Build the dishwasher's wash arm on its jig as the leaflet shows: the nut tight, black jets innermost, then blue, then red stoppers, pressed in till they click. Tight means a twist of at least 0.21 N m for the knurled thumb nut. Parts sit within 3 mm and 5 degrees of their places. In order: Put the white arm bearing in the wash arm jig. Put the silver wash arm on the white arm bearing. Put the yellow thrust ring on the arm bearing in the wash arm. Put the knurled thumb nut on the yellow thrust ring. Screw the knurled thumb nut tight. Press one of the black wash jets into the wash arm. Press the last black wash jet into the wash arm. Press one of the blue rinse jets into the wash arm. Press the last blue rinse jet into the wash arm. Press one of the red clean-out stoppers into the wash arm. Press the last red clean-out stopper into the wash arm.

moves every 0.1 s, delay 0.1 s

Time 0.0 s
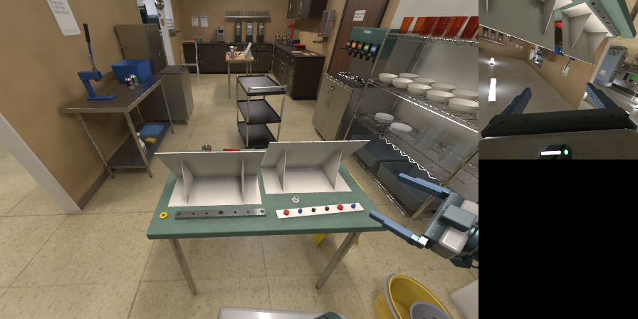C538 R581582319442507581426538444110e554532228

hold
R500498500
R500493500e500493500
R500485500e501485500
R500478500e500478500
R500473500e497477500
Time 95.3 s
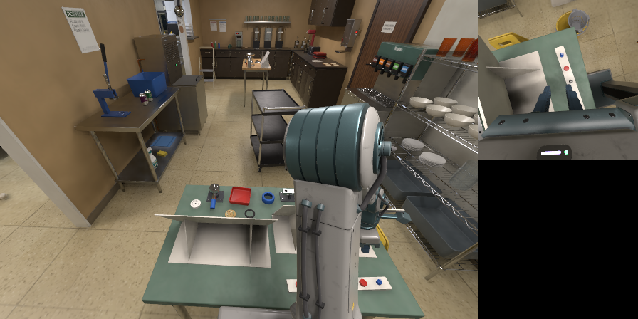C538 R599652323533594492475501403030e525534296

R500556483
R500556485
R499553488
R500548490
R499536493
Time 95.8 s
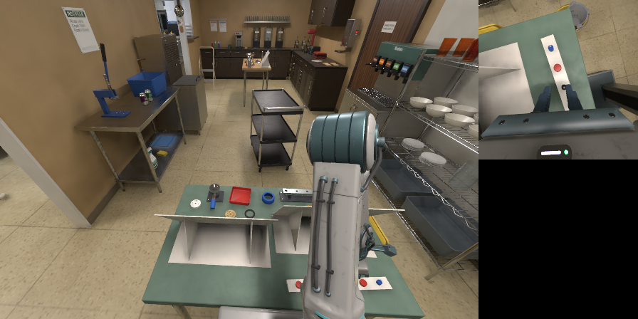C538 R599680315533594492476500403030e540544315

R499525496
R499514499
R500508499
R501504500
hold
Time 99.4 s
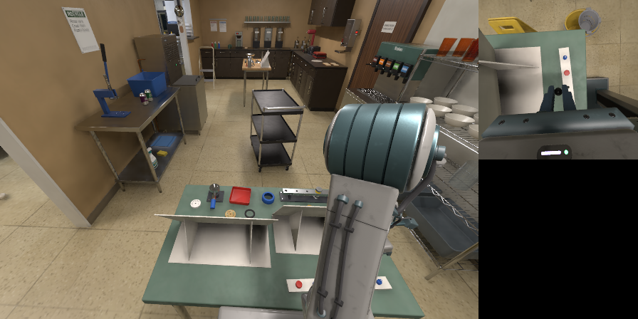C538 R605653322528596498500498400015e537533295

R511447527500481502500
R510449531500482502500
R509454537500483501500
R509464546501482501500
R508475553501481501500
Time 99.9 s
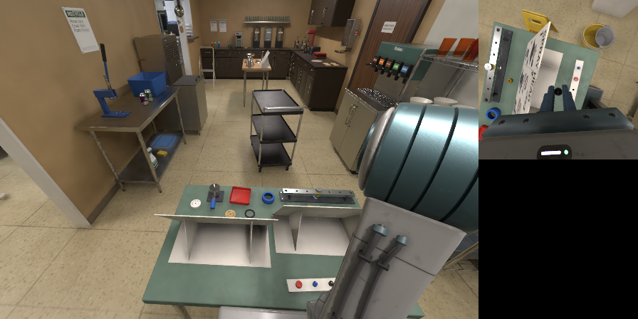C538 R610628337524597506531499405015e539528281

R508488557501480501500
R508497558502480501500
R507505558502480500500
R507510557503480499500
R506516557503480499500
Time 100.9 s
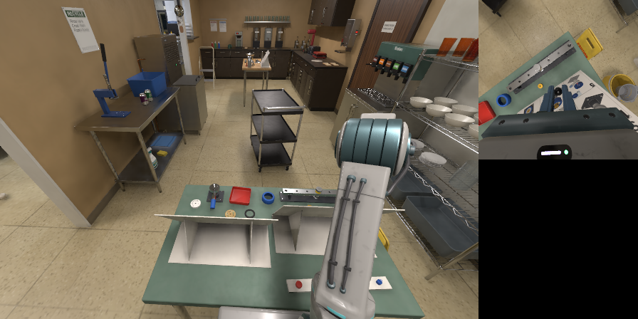C538 R619636393514596525585502447015e554547316

R505543542503486498500
R505547537503488498500
R504551531503490498500
R504553526502492498500e514538523
R503554520502495498500e511536521
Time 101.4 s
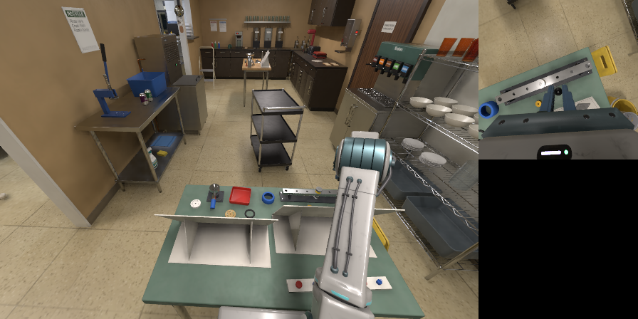C538 R621659412510595531594501467015e565565330

R502550514502497499500e510533517
R502539507e508524511
R501526503e505516507
R500515501500500499500e503508503
R500510500e501506502
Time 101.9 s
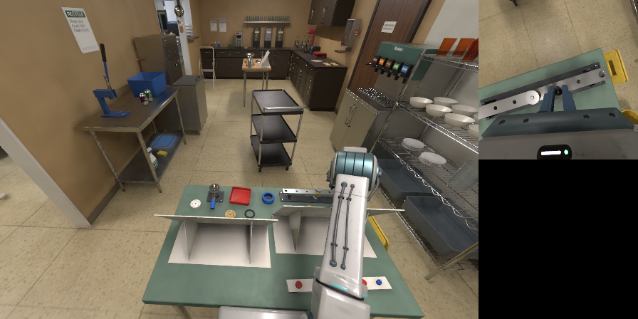C538 R623679417509594533596501471015e569580337

hold
R500502500
R499501500
hold
hold
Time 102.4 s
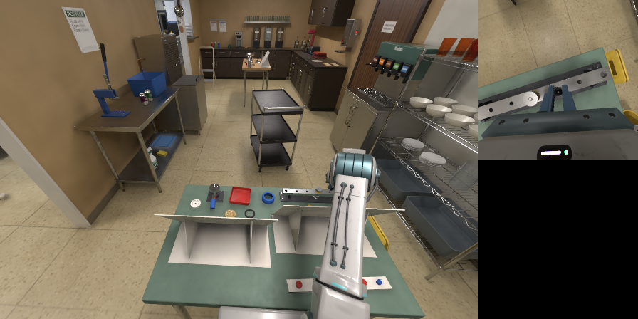C538 R623680417510594533596500471015e570581338

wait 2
R499506500
R499511500
R499514501
R500513501
R500511500
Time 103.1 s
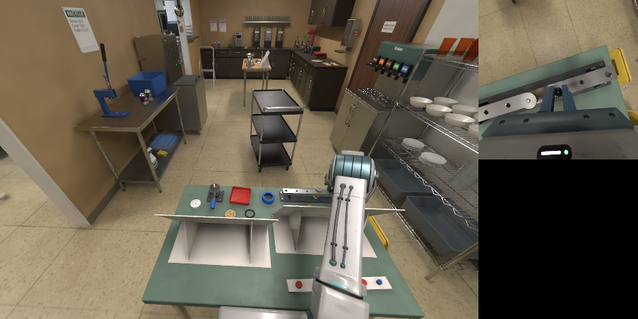C538 R622684417510594533596500471015e570583338

R500509499
R500506499
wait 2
R500504499
R500502499
R500501499
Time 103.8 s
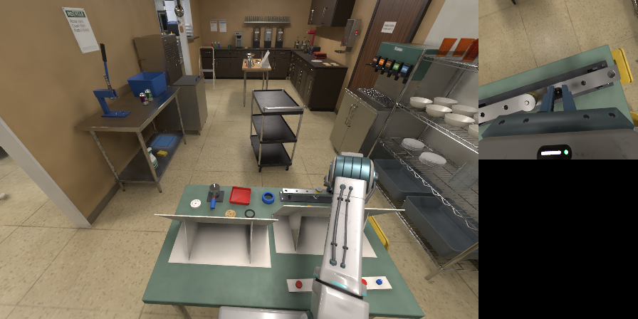C538 R622686418510594533596500471015e571584339

R500499499
hold
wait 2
R500500499500500500514
R500500499500500500512
hold
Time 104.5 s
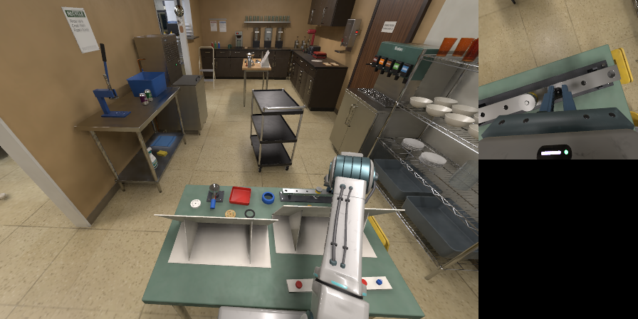C538 R622686417510594533596500471027e571584339

hold
R500498500
R500491500
R499481499
R497466495499503501500
R495453489498507502500
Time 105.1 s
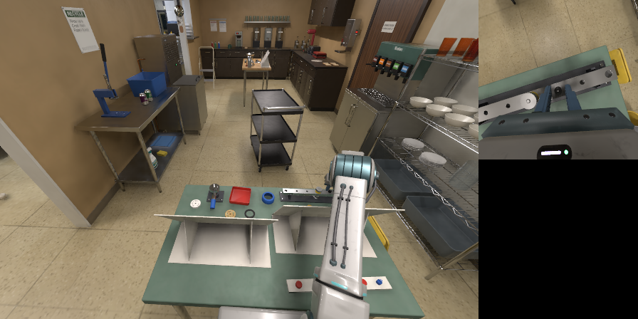C538 R622683417510594533596500471027e570582338

R492447481498511503500
R491448473497515504500
R489452467496517504500
R488456463496519504500
R486461461496520504500
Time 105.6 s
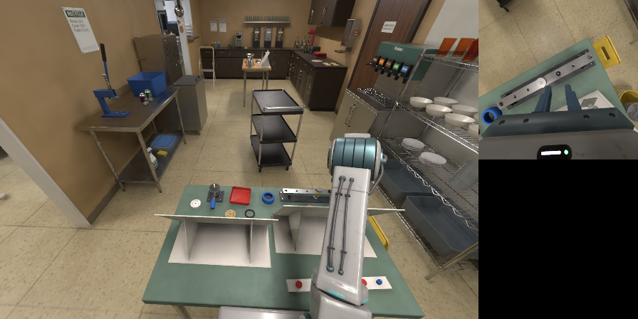C538 R618658407512595528588503452027e560564330

R486463459496520503500
R486466457496520503500
R485468455496520502500e471472474
R485470452496520502500
R483471450496520502500
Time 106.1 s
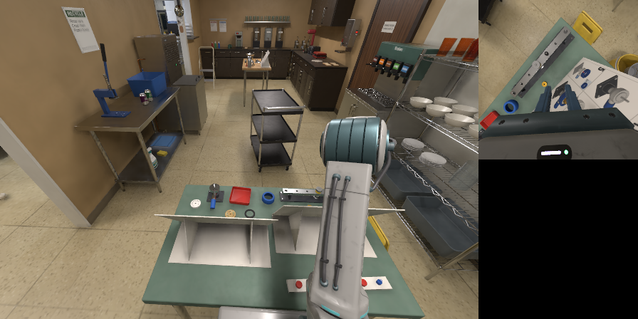C538 R611640386514597518566504425027e547547318

R484473448497520501500
R484476446497519501500
R483482444497519501500
R482488443497519500500
R483496444497520499500
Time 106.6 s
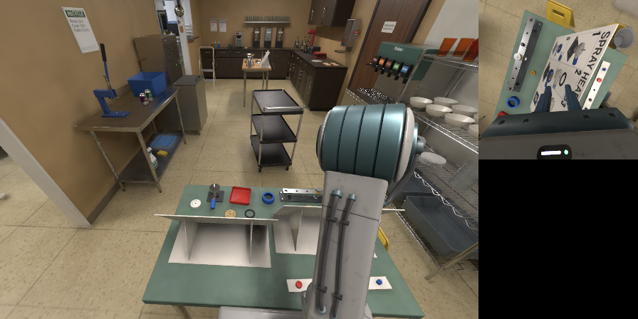C538 R602627361517598509537502407027e536534297

R484504447497521499500
R486513453497521499500
R488519460497521499500
R489524466497520498500
R490528470498520498500e494500502
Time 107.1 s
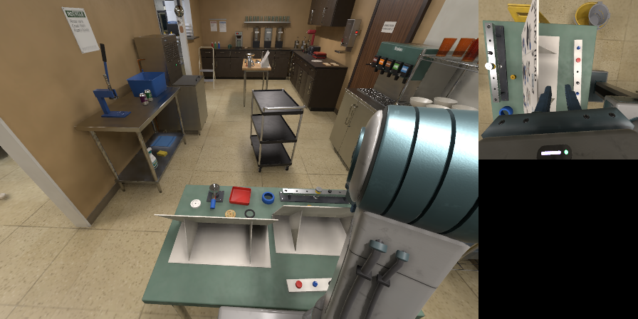C538 R593630336520598499503498400027e535527278

R491531474498520497500
R492533477498521497500
R492536479498521497500
R493539480499520496500
R493544481499520496500
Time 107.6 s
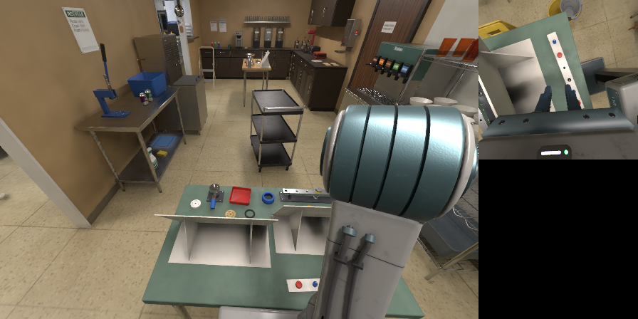C538 R589646323522597488467496406027e529529285

R492548483499519495500
R493552484499519495500
R493555485500517495500
R494555487500514497500
R494551491500510498500
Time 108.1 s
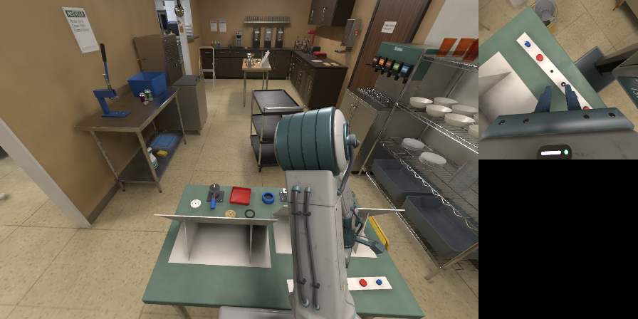C538 R585671315525595479438499422027e524542311

R495539494500505499500
R497526497501502499500
R498514499
R500508500
R500504500
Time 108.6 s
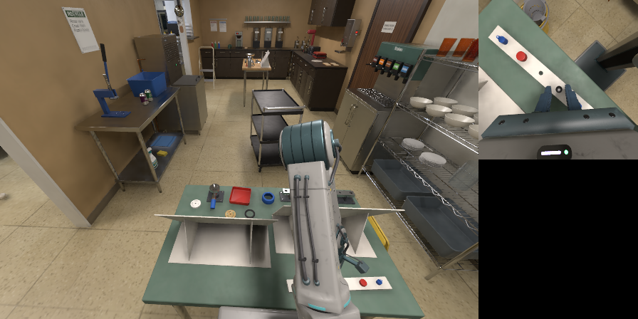C538 R583689312525594477431501428027e531554327

R500502500
R500501500
hold
hold
hold
hold
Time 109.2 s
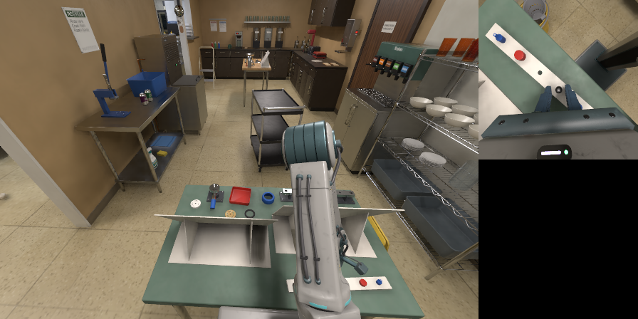C538 R583690312525594477431501428027e532555327

R500507500
R500513500
R501514500
R500511501
R500506500
hold
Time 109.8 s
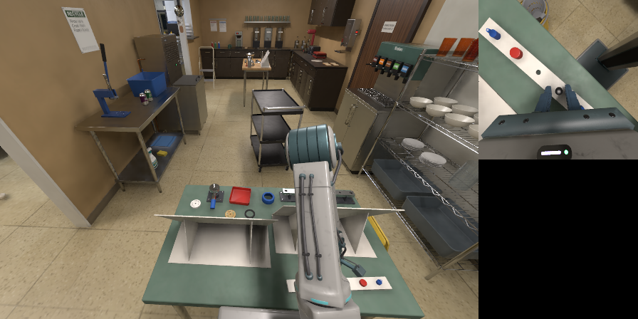C538 R583695312525594477431501428027e535558331

R500500500
R500500500500500500473
hold
R500500500
hold
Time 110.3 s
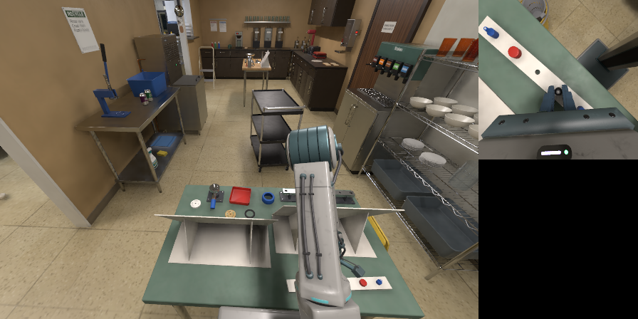C538 R583696312525594477431501428015e536559331

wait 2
R501491500
R502480501
R504464502500499501500
R505452503499498501500
R506444506500496501500
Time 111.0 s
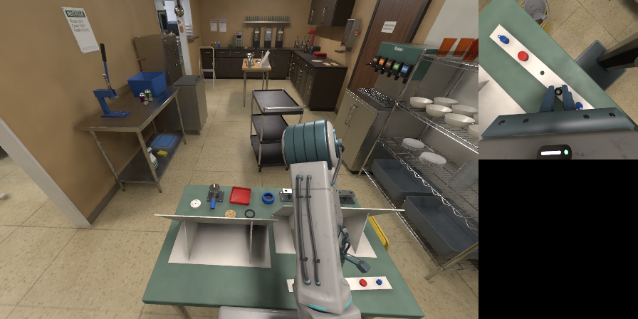C538 R584686312524594477431500427015e532553326

R506441509500495501500e477466452
R506441512500492502500e485468449
R506441515499490503500e492472448
R504443520499486503500e501475448
R503445524500484504500e509478450
